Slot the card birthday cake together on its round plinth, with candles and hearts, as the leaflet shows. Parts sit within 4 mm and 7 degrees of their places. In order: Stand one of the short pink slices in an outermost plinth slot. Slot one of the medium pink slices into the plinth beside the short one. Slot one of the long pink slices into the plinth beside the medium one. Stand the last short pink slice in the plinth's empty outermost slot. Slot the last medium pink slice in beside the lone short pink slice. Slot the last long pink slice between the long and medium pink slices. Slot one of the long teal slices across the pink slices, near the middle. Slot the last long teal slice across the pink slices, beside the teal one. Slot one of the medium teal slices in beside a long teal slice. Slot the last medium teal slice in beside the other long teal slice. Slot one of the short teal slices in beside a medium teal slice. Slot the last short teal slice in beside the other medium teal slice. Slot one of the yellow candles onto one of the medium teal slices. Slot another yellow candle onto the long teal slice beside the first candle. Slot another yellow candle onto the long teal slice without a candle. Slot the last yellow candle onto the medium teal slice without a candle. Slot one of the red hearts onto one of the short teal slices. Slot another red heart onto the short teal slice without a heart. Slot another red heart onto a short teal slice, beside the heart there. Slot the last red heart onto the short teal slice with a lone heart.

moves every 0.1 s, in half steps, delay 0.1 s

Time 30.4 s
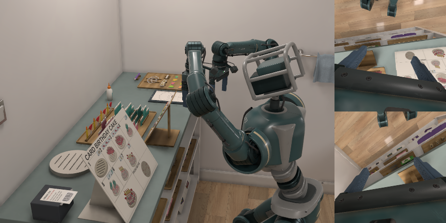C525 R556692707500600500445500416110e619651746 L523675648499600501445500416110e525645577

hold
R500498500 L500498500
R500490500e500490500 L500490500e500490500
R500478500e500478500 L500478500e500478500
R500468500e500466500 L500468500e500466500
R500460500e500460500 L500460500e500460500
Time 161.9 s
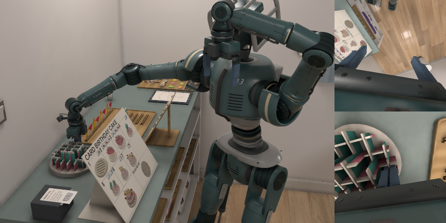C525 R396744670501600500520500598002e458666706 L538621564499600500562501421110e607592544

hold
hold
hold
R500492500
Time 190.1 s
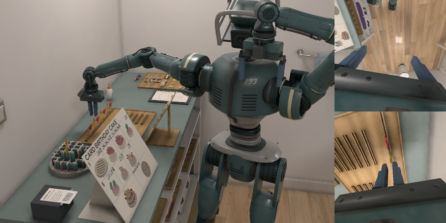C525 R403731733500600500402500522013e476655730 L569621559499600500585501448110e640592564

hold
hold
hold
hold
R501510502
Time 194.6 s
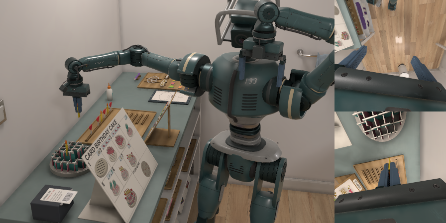C525 R396703683501600500402501521003e463649719 L569621559499600499585500448110e640591564

R484500393
R484504393500498500500
R484512398
R487538420
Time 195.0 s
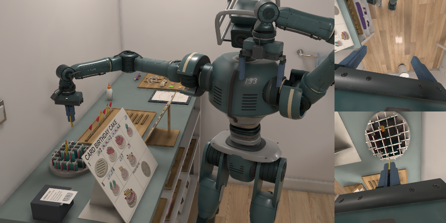C525 R393704660501600500402501520003e454652706 L569621559499600499585500447110e640591564

R492560447
R495562474499500503500
R499548494
R503530501
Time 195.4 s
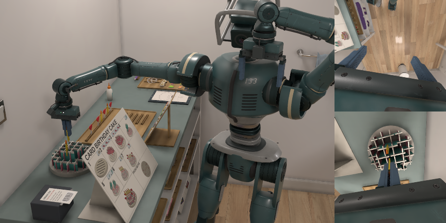C525 R391715650501600500402501520003e449655697 L569621559499600499585500447110e640591564

R500516500
R500510500
R500508500
hold
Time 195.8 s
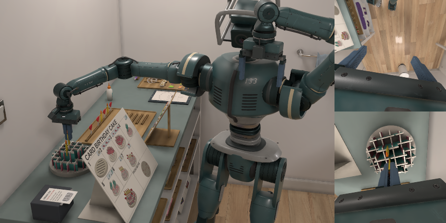C525 R391719650500600500402501520003e449655697 L569621559499600499585501448110e640591564

R500502500
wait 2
R500508500
R501518502
R501520502
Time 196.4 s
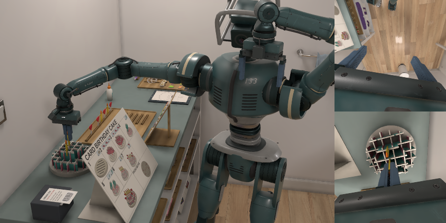C525 R391720650500600500402500520003e449656697 L569621559499600499585501448110e640591564

R500516500
R500514500
R500516500
R500516500
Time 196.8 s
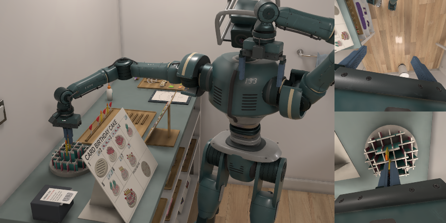C525 R391724650500600500402501520003e449656697 L569621559499600499585501448110e640591564

R500516500
R500516500
R500514500
R500508500
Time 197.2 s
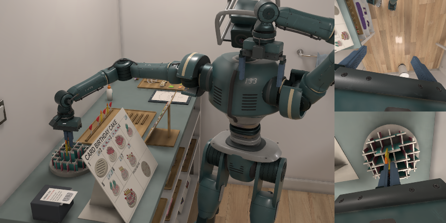C525 R391727650501600500402501520003e449657696 L569621559499600499585500448110e640591564

hold
R501504502502498499500
hold
hold
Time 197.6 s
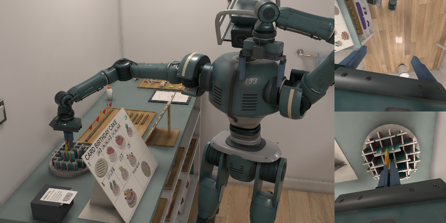C525 R391728650500600500402500520003e449657696 L569621559499600499585501447110e640591564

R500500500500500500500
hold
hold
hold
R500500500500500500510
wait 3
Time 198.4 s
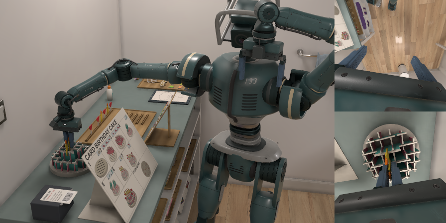C525 R391728650501600500402500520013e449657696 L569621559499600499585501448110e640591564

hold
R500482500
R500460500
R500430504
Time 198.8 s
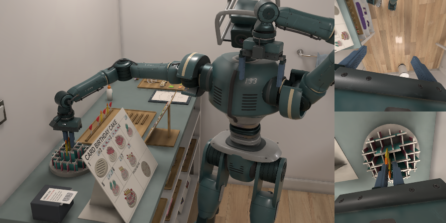C525 R391727650501600500402501520013e449657696 L569621559499600499585500447110e640591564

R500408511
R506412539
R510432570
R514446592500502500500
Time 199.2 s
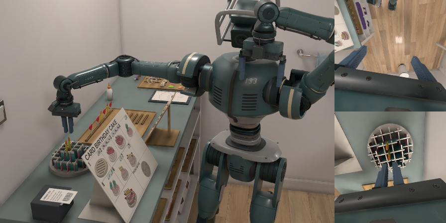C525 R392708656500600500402500520013e453652704 L569621559499600500585501448110e640591564

R515456600
R515470605
R513482606
R516496607501502497500e543488549
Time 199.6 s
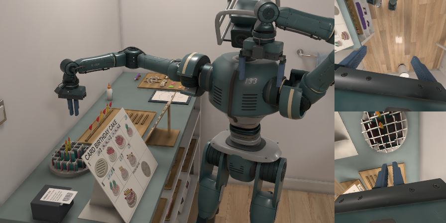C525 R395700675500600500402500520013e459648714 L569621559499600500585501447110e640591564

R516508608e543492544
R516518608500502500500e542490541
R516526608e539490535
R516530602e534494529
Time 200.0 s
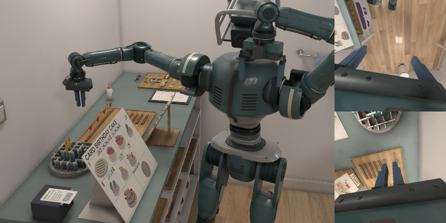C525 R398702701500600500402500522013e471645726 L569621559499600500585501448110e640592564

R513532595e527502523
R510528574500502500500
R507520551
R505510526
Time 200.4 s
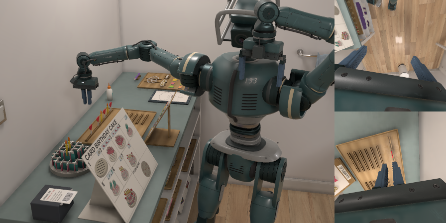C525 R401708718500600500403500522013e475646729 L569621559499600499585500447110e640591564

R502504510
hold
hold
hold
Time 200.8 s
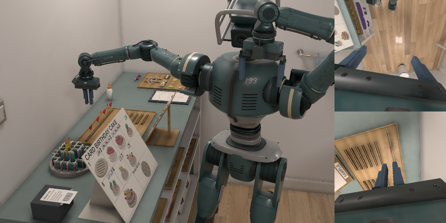C525 R401709722500600500403500523013e476646730 L569621559499600499585501448110e640591564

B494498500
B481493500
B467488500
B455484500
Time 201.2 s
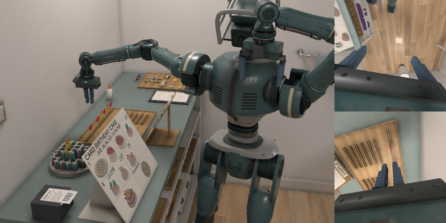C525 R402709726500600501403500522013e476646733 L570621563499600500585501448110e641591567

B449481500
B449481500
B455483500
B465488500
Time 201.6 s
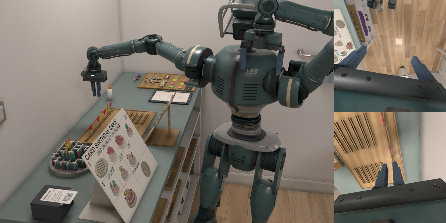C525 R407709749500600500403500523013e481646755 L575621587499600499585500447110e645591589

B479493500
hold
R498498494
hold
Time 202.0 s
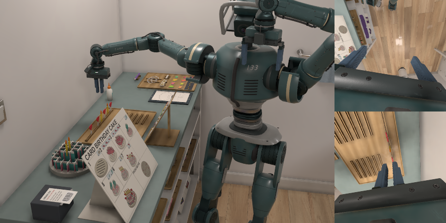C525 R409709757500600500403500523013e483646766 L577621595499600499585500447110e648591600

hold
hold
hold
hold
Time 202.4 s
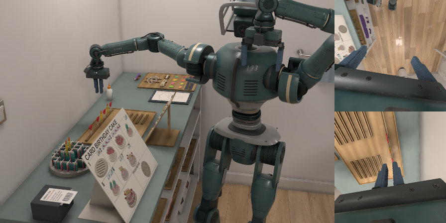C525 R409709757500600500403500523013e483646765 L576621594499600499585500447110e647591599

R499522498
R502548499500498500500
R502572499
R500584500
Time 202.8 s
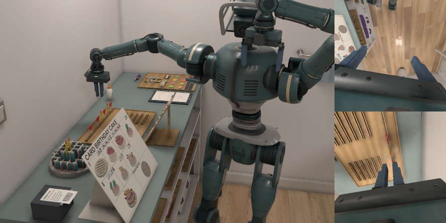C525 R409716757500600500402500522013e482646765 L576621594499600499585501447110e647591599

R500572500
R500552500
R500532500
R500518500
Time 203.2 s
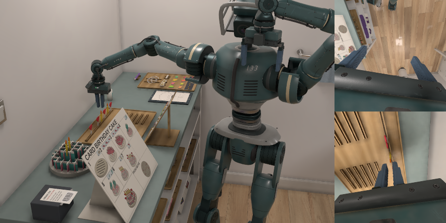C525 R409730756500600500402500522013e480649763 L576621594499600499585501447110e647591599

hold
hold
hold
hold
R500510500
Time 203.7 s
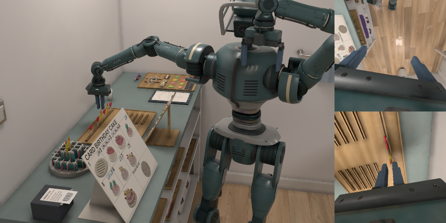C525 R409731756500600500402500522013e479649762 L576621594499600499585501447110e647591599

R500522500e497514499
R498536501e493516494
R498544501
R500546500
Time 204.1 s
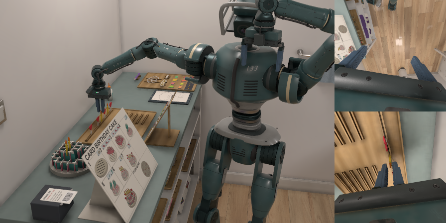C525 R409737757500600500402500522013e478652761 L576621594499600499585501447110e647591599

R500540500
R501528502
R500516500
R500508500
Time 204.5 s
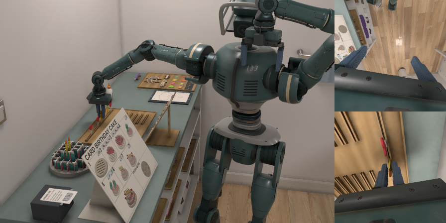C525 R409745757500600500402500522013e475653759 L576621594499600499585501447110e647591599

hold
hold
R500500500498500501487
hold
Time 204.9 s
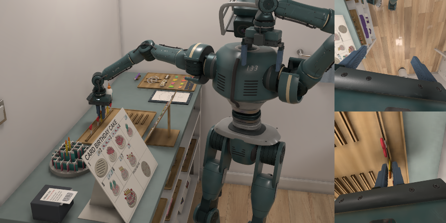C525 R409745757500600500402500522013e474654758 L576621594499600499585500447110e647591599

hold
hold
hold
hold
R500482500
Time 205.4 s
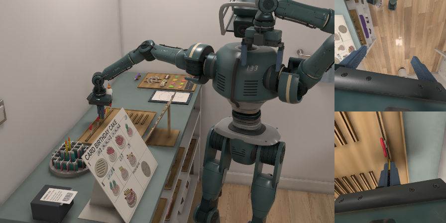C525 R409745757500600499402500522003e475654758 L576621594499600499585500447110e647591599

R500464500
R500440500
R501420497e525484522
R499404498e527482521
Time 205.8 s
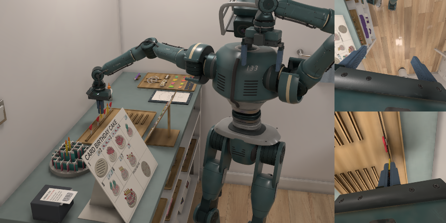C525 R408736757500600499402500522003e477651761 L576621594499600499585500447110e647591599

R499394498e522476516
R501390497e516478513
R500394489
R492418457
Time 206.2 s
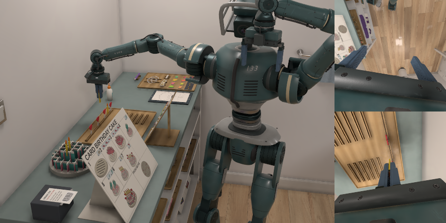C525 R409713756499600499402500522003e483647765 L576621594499600499585500448110e647591599

R486450423
R482476399
R482494392
R483500390e459518465
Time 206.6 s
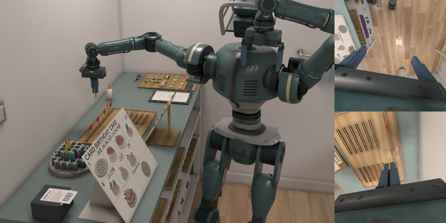C525 R406703739500600500402500522003e479644762 L576621594499600499585500447110e647591599

R482500388
R482500388
R483502390500498500500
R483502390
